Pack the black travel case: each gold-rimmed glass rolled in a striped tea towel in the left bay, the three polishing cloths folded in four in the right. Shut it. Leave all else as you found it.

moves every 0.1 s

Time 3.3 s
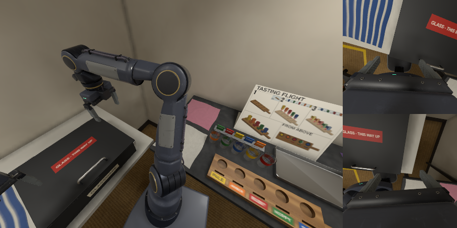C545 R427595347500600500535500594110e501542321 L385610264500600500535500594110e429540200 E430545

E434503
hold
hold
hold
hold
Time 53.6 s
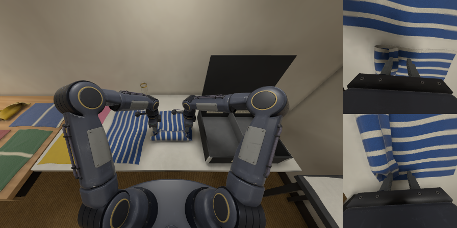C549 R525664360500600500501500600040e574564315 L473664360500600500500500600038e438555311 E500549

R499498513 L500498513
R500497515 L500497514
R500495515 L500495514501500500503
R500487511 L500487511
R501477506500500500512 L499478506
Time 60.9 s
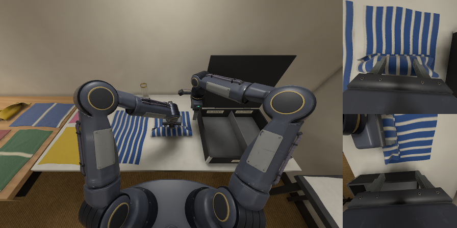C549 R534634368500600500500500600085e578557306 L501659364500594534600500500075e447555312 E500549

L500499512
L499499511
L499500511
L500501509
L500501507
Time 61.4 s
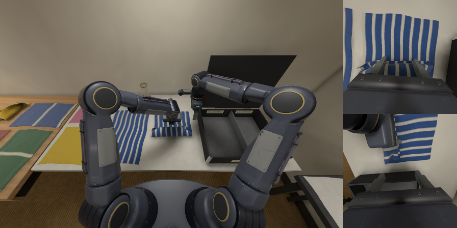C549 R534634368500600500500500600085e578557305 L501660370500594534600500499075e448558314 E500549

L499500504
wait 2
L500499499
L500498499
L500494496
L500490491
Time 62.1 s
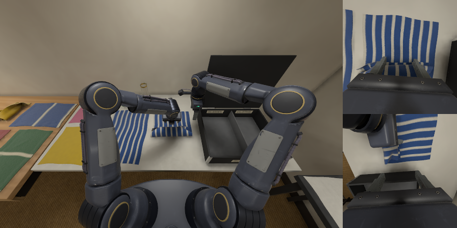C549 R533634368500600500500500600085e578557305 L501659370500594534600500500075e447558314 E500549

L500489480e495491491
L500492468e495488486
L500496458e498485483
L500500453e501485482
L499504455
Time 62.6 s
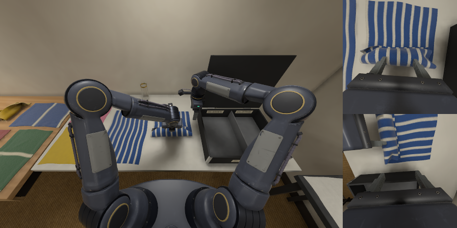C549 R533634368500600500500500600085e578557306 L501656353500594534600500499075e446551306 E500549

L499509463
L500516478
L500522492
L500522500
L500518504
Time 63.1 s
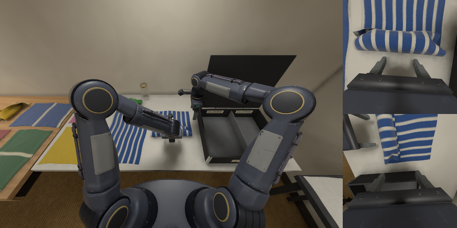C549 R533634368500600500500500600085e578557306 L501665343500594534600500500075e451551306 E500549

L499509505
L499502505
L499497506
L500495507
L500494507
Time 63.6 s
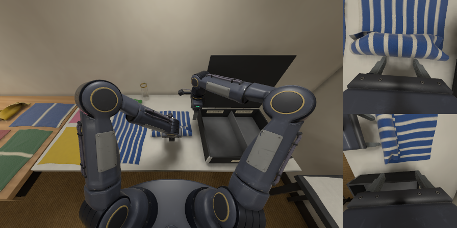C549 R533634368500600500500500600085e578557306 L500667347500594534600500500075e452552308 E500549

L500494507
L499494508
L499494509
L500494510
L500494511
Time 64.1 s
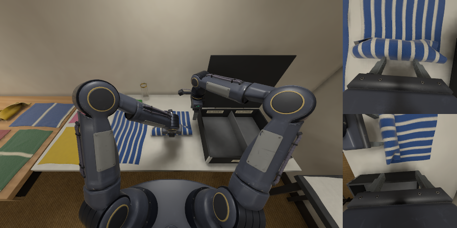C549 R534634368500600500500500600085e578557306 L500664351500594534600500500075e450553309 E500549

L500496512
L499496514
L499497515
L499497515
L500498515
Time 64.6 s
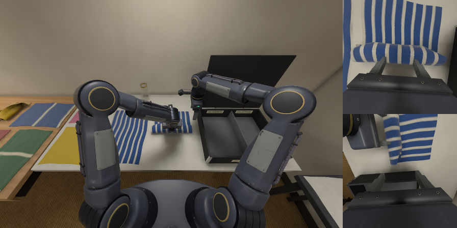C549 R533634368500600500500500600085e578557306 L501661359500594534600500500075e448555311 E500549

L500498516
L499498516e496508509
L499498515e496509509
L499498514
L500498513
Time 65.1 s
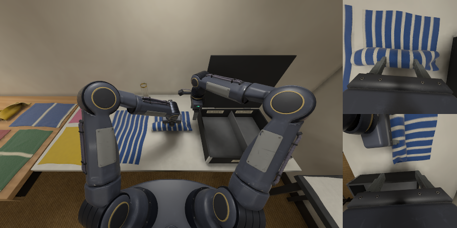C549 R534634368500600500500500600085e578557306 L501660368500594534600500500075e447558314 E500549

R500499499 L500499512
L500500512
L500501511
L500501509
L500501508
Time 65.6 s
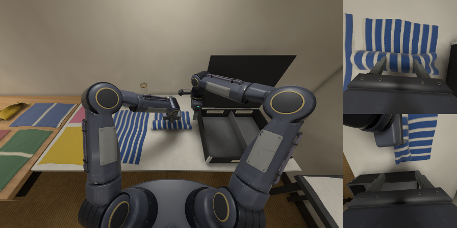C549 R534634368500600500500500600085e578557306 L501659375500594534600500500075e447560317 E500549

L500502506
L500502503
hold
hold
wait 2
L499499498
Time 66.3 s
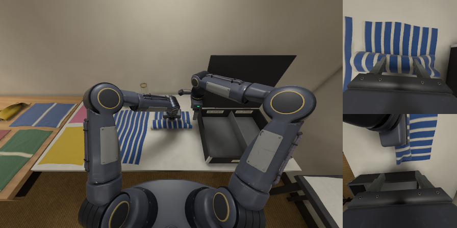C549 R534634368500600500500500600085e578557306 L501660377500594534600500499075e447561318 E500549

L499496498
L500491494
L500488488
L500490477
L500495468
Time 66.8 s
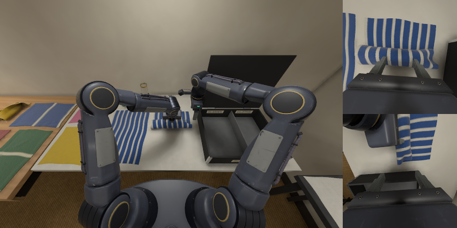C549 R534634368500600500500500600085e578557305 L501656372500594534600500500075e446558314 E500549

L500503466
L499511473
L500519484
L500523495e507510510
L499521502e505512512
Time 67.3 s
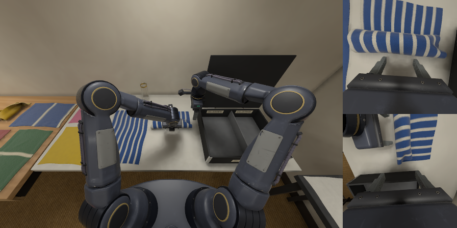C549 R534634368500600500500500600085e578557306 L501664361500594534600500500075e449556312 E500549

L499515505
L500507505
L500501505
L499497506
L499495507
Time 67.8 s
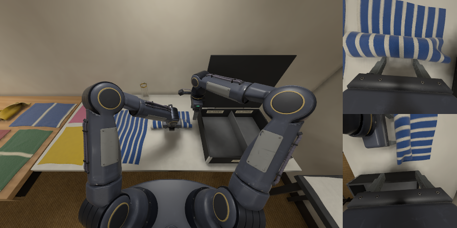C549 R534634368500600500500500600085e578557305 L501666364500594534600500500075e450559315 E500549

L499494507
L500494507
L500494508
L500494508
L500494510
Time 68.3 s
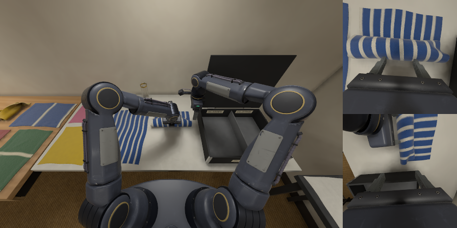C549 R534634368500600500500500600085e578557305 L501663369500594534600500500075e448559316 E500549

L500494511
L499495513
L499496514
L499496515
L500496516
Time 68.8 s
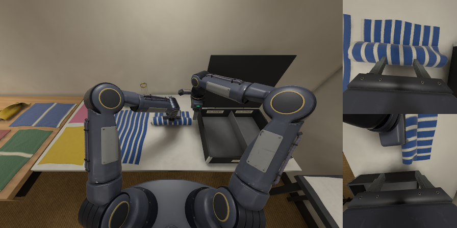C549 R534634368500600500500500600085e578557305 L501661377500594534600500500075e448562318 E500549

L500497515
L500497516
L500497516
L500497515
L499497515
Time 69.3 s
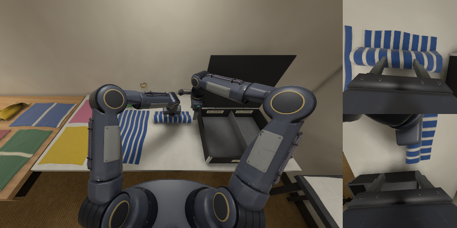C549 R534634368500600500500500600085e578557306 L501659385500594534600500500075e448565321 E500549

L499499514
L499500513
L499500511
L499501511
L500501510e500510507
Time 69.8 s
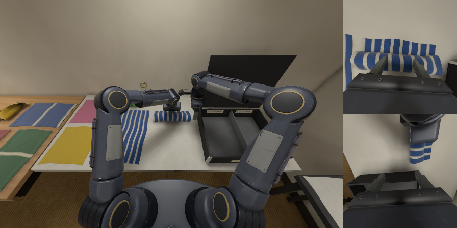C549 R534634368500600500500500600085e578557305 L501659392500594534600500500075e449569323 E500549

L500501508
L499501506
L499500503
hold
L500500499
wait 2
L500497499
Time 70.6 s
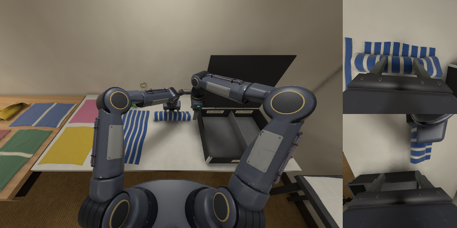C549 R534634368500600500500500600085e578557305 L501659395500594534600500500075e449571325 E500549

L500494498
L500489494
L499487487
L499489475
L500495465
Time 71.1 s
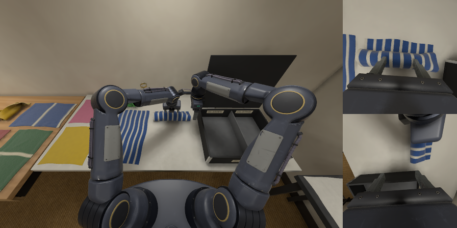C549 R534634368500600500500500600085e578557305 L501655389500594534600500500075e448566321 E500549

L500503461
L500511465
L499519479e501500500
L499523492e503509508
L500522501
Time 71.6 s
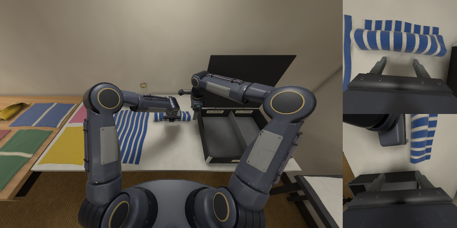C549 R534634368500600500500500600085e578557306 L501662376500594534600500500075e448562318 E500549

L500517504
L499509505
L499502505
L500497507
L500495507
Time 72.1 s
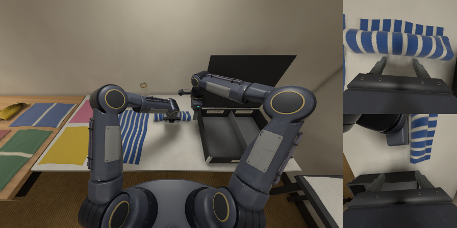C549 R534634368500600500500500600085e578557305 L501666379500594534600500500075e449565321 E500549

L499494507
L499493507
L500494508
L500494510
L500494511
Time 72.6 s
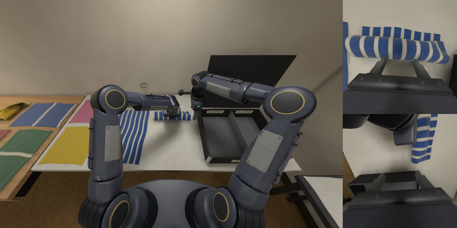C549 R534634368500600500500500600085e578557305 L501663384500594534600500500075e448566322 E500549

L500494512
L500495514
L499495515
L499496515
L499497515
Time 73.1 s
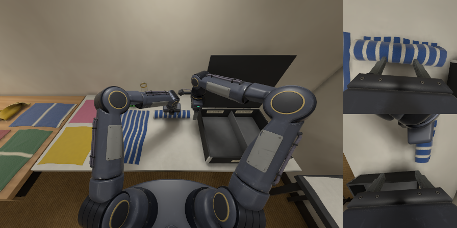C549 R534634368500600500500500600085e578557305 L501661391500594534600500500075e449570324 E500549

L500497516
L500497516
L499496517
L499496516
L500497515
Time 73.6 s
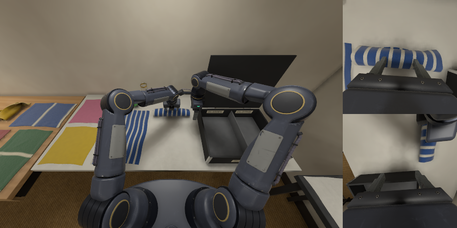C549 R534634368500600500500500600085e578557305 L501660400500594534600500500075e451575327 E500549

L500498514
L500499513
L500499511
L500500510
L500500510
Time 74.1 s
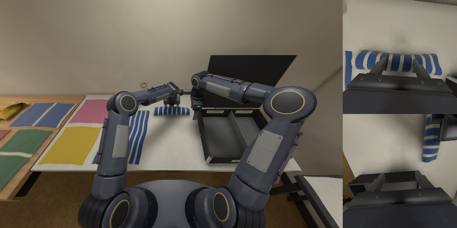C549 R534634368500600500500500600085e578557305 L501659407500594534600500500075e453580330 E500549

L499500508
L499500507
hold
L500499501
hold
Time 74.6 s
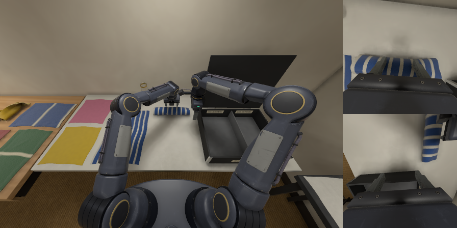C549 R534634368500600500500500600085e578557305 L501659411500594534600500500075e455582331 E500549

hold
hold
hold
hold
hold
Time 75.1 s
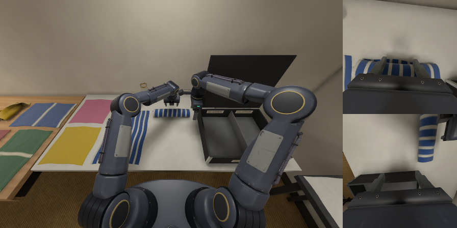C549 R534634368500600500500500600085e578557305 L501659411500594534600500500075e455582331 E500549

hold
hold
hold
hold
hold
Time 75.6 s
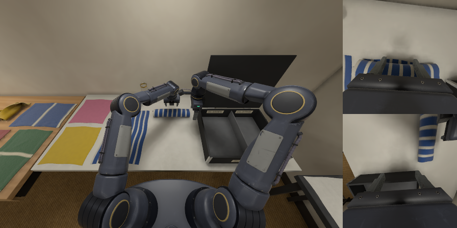C549 R534634368500600500500500600085e578557305 L501659411500594534600500500075e455582331 E500549

hold
hold
hold
hold
hold
L498495498
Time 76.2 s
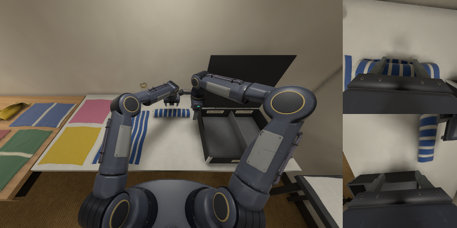C549 R534634368500600500500500600085e578557305 L501659411500594534600500500075e455582331 E500549

L495491497
L491484495e490492497
L488481494501500500500e486489495
L482481497504500500500
R499500499 L476484501507500500503
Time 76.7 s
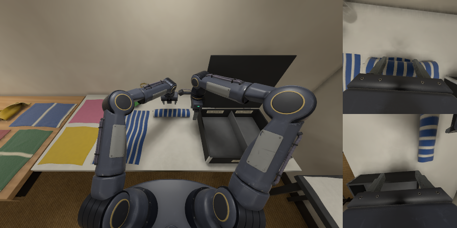C549 R534634368500600500500500600085e578557305 L497653409500594535600500500075e449576328 E500549

R495502502 L469489506511500500500
R490504507502500500503 L465495510514500500504
R481509515503500500500 L463498512515500500500
R475513520504500500505 L463498513515500500505
R470517524505500499500 L463498513516500500500
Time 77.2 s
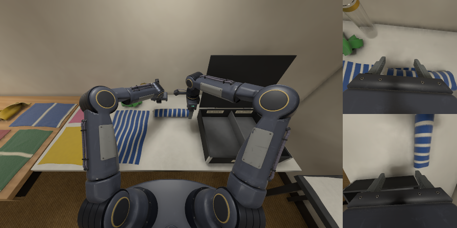C549 R526638374500600503500497600090e573560311 L478649415501581558600500499080e438568322 E500549

R468517526506500500500 L463498512516500500500e491491491
R468517525505501500500 L465497511516500500500e497492493
R470516524505501500504 L466497510515500500504e502493495
R473515522505500500500 L469497509513500500500
R477513519505500500500 L472499507511500500500
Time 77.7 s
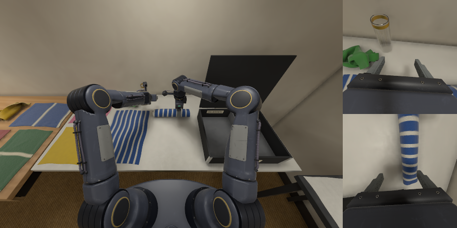C549 R511647387500599512501488599094e560569322 L460648422501563578600500499084e436563318 E500549

R478513518504500500500 L474499507511500500500e463517503
R480515516503500500500 L473497508513500500500e454524503
R485518514503500500500 L471496510513500500500e455527502
R491520510 L476496508511500500500e465523501
R497522506 L484496505508500500500
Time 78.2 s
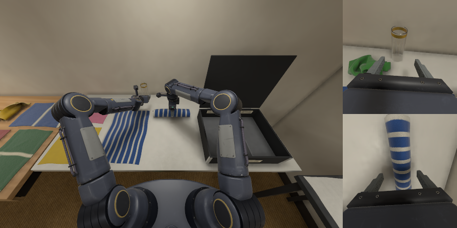C549 R502657396501599517501483599094e551578328 L446648426501546589600500500084e416573318 E500549

R500522504 L494498501505500500500
R501521503 L498499499
R501521503
R501519503
R501515501
